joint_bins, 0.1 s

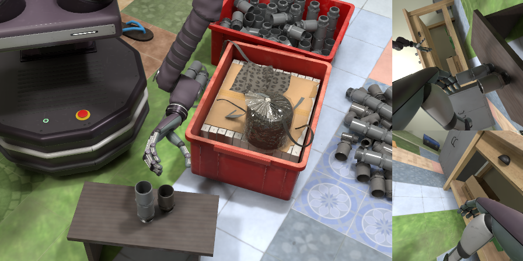R joints 6 38 -11 90 -3 12 -17, 686 -397 561, 0 0 -100, 100 0 0, 114, tips 15 -24 137, 21 109 141, 4 109 141, -13 110 136, -28 111 118. L joints 51 67 9 117 -70 -62 -100, 572 295 355, 94 10 -33, -14 99 -9, 70, tips 15 0 140, 21 -85 141, 4 -84 140, -12 -85 136, -28 -88 121. Torso joints 199. Camera 1445 136 1496, -65 17 -74, 23 97 2

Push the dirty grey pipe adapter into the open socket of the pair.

128 128 128 128 128 128 128 255 128 128 128 128 128 128 128 128 128 128 128 128 128 128 128 127 132 121 116 106 125 139 157 128 128 128 128 128 128 128 128 128 128 128 128 128 128 128 128
